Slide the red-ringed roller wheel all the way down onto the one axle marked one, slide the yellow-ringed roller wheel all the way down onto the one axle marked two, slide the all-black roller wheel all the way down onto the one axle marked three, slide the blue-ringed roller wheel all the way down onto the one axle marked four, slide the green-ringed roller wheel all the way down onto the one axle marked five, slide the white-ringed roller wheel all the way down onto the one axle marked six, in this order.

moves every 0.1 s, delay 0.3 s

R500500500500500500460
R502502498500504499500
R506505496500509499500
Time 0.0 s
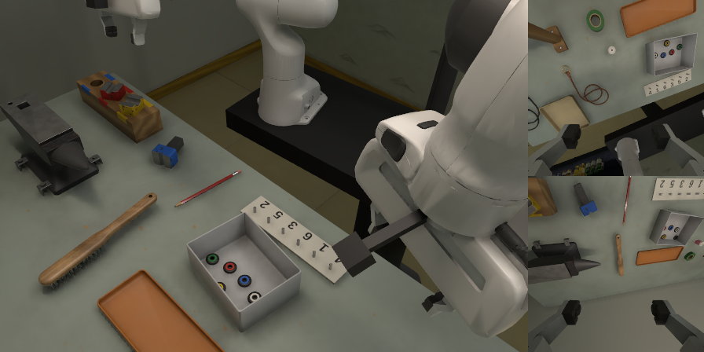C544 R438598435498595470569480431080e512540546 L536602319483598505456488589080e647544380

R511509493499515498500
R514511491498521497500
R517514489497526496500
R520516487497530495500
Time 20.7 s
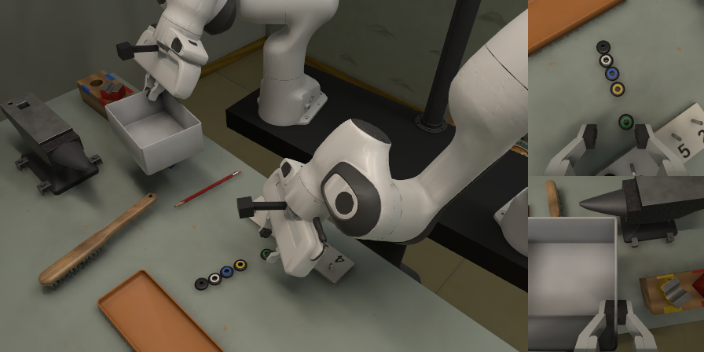C544 R437642457452580464440500580003e495553571 L500670378446583489479499598042e606560376

L499504500500499500500
hold
hold
hold
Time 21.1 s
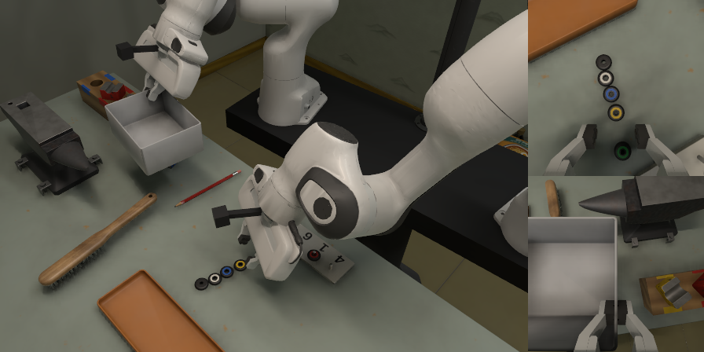C544 R437642457452580464440500580003e495553571 L491674377449585485471500596042e601564375

L500500499
L498502499
L493509498
L490515497
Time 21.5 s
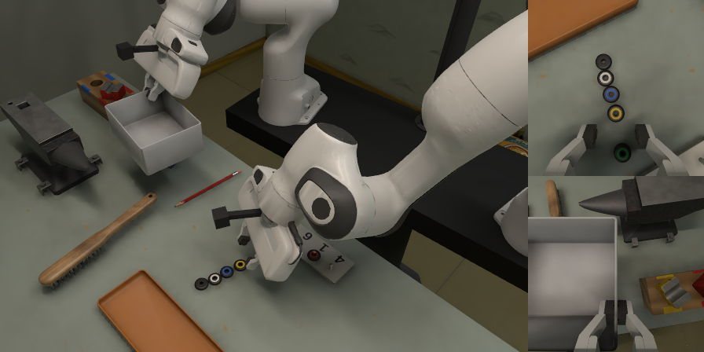C544 R437642457452580464440500580003e495553571 L491674377449585485471500596042e601564375

L493515498
L497512500
L499507501
L500504499
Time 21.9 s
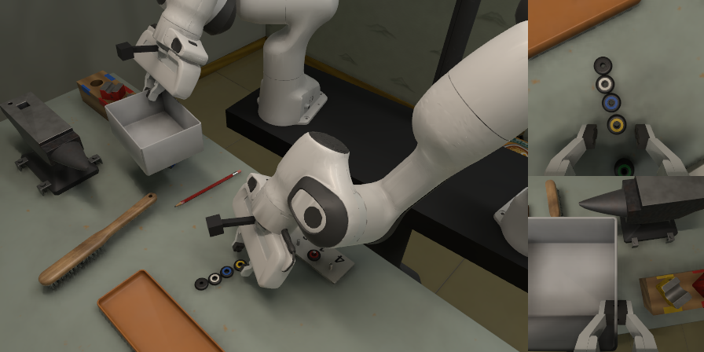C544 R437642456452580464440500580003e495553571 L488679375450585484470500595042e598568373

L500501499
hold
hold
L500500500500500500460
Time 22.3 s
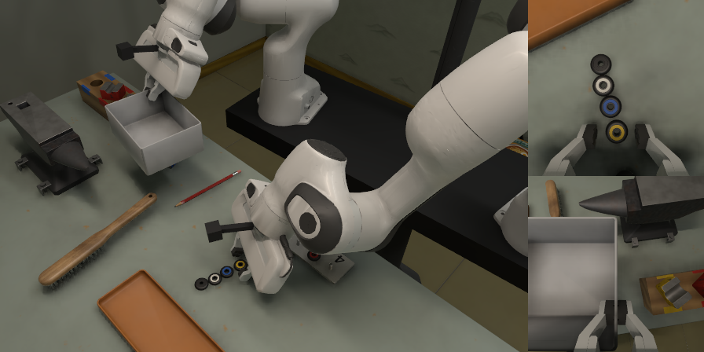C544 R437642457452580464440500580003e495553571 L487682376449585485471500596042e596571373

L500500500500500500460
L500500500500500500460
hold
hold
L500500500500500500475
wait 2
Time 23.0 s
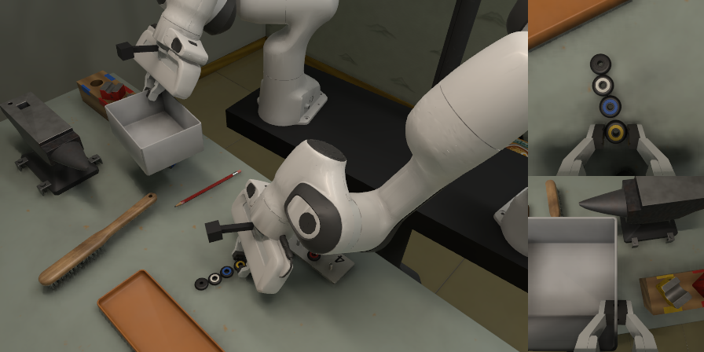C544 R437642457452580464440500580003e495553571 L487682376450585485471500596025e596571373

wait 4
L500492502500502500500
L501484506500504500500
L504480514500505500500
L508481523500506500500
L511484533500508500500
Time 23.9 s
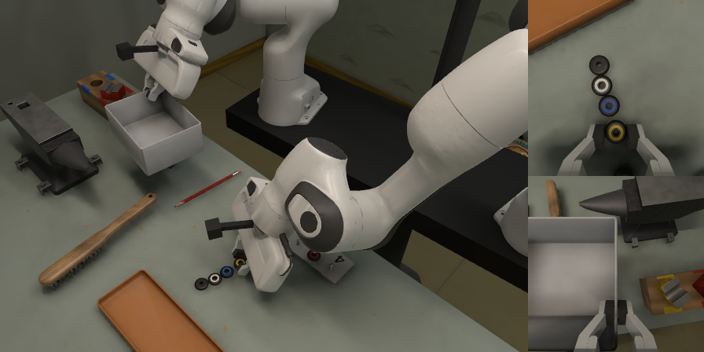C544 R437642457452580464440500580003e495553571 L487679376449585486473500596025e597570373

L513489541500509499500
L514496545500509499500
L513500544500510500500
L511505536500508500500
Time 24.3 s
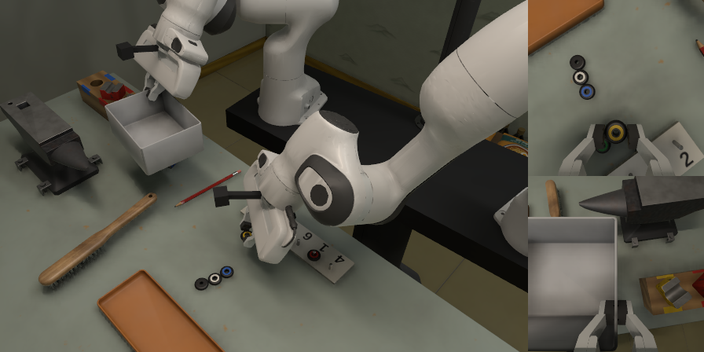C544 R437642457452580464440500580003e495553571 L491672388448585491483500599025e601563377

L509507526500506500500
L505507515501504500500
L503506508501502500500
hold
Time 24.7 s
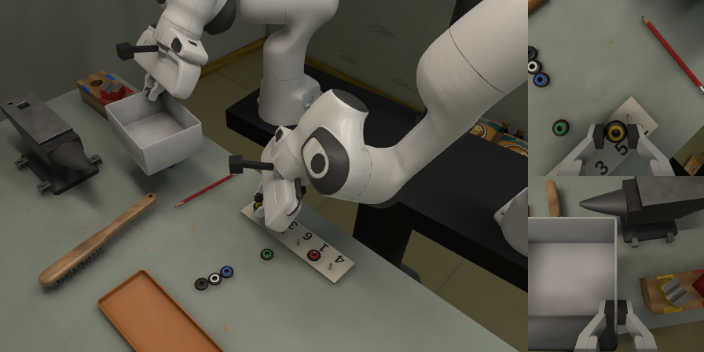C544 R437642457452580464440500580003e495553571 L496672404447585497495500600025e601560383

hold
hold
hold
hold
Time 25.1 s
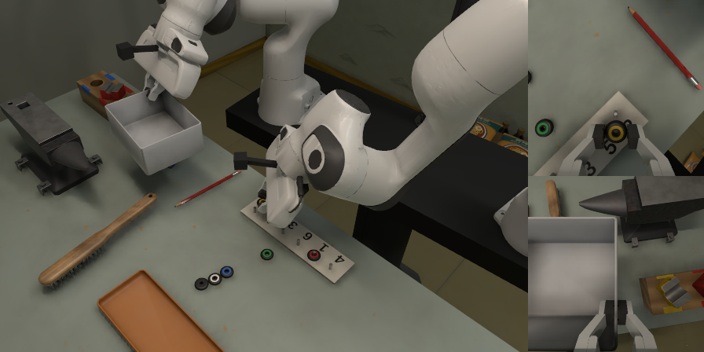C544 R437642457452580464440500580003e495553571 L497674409447585499499500600025e600561383

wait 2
L494501500500500495500e499503495
L489502500500500490500e498506491
L491503500500500492500e497506493
L494502500500500497500e496504498
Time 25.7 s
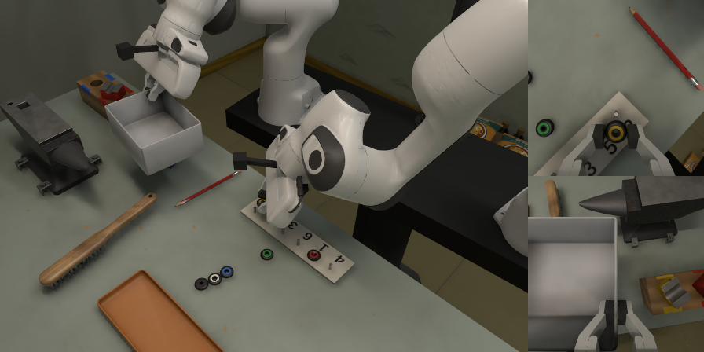C544 R437642457452580464440500580003e495553571 L497674408448585499498500600025e600561383

L497503500e497503500
L499504500e497503500
L500504501e497502500
L500505501
